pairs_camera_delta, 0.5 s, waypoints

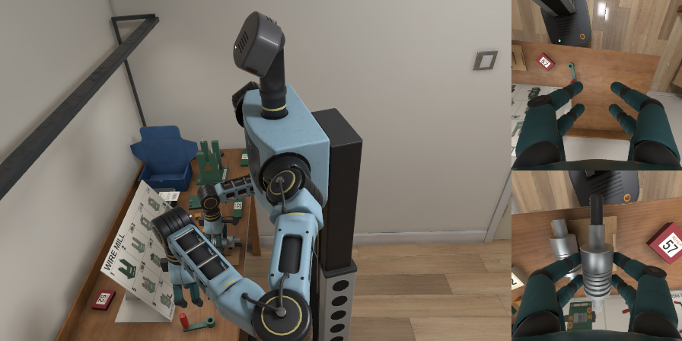R -136 265 1382, 9 80 59, -13 60 -79, 36, tips 19 -25 130, 19 27 131, -19 27 131, -19 -25 131. L -151 292 904, 9 80 59, 4 59 -81, 37, tips 19 27 131, 19 -26 131, -19 -26 131, -19 26 131. Base. Camera 1897, -8 -80 -59

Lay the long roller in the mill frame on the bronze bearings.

R: position x=-43 y=-129 z=+55 rotation rx=+1.9 ry=+16.1 rz=+12.2 grip=-15 thumb thumb_x=+0 thumb_y=+30 thumb_z=-13 index index_x=+0 index_y=-45 index_z=-26 middle middle_x=+0 middle_y=-45 middle_z=-25 ring ring_x=+0 ring_y=+44 ring_z=-25 | L: position x=+0 y=+0 z=+0 grip=+1 index index_x=+0 index_y=+0 index_z=+0 middle middle_x=+0 middle_y=+0 middle_z=+0 ring ring_x=+0 ring_y=-1 ring_z=+0 | base forward=+0 left=+0 turn_left=+0.0
